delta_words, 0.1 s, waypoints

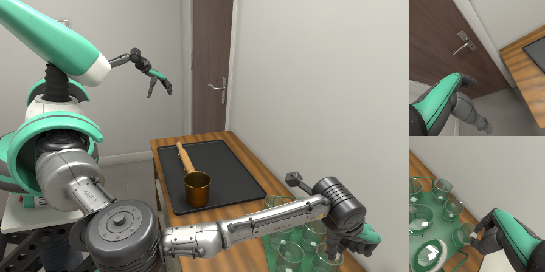R 300 459 373, -1 100 -1, 86 1 50, 3, tips 16 33 124, 16 57 126, 7 45 62, -10 43 56, -22 42 51. L -220 365 1233, 0 100 0, -85 0 -53, 96, tips 15 12 123, 21 -104 125, 4 -107 126, -13 -107 122, -28 -103 103. Base. Camera 1387, 1 44 90, 100 -2 0

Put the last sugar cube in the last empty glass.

R down 7 tipaway 0 close 3t499500500i500499499m500499501r500500500l500500500 L up 1 tipaway 0t500499500i500498500m500500500r500501500l500498499 B500500500
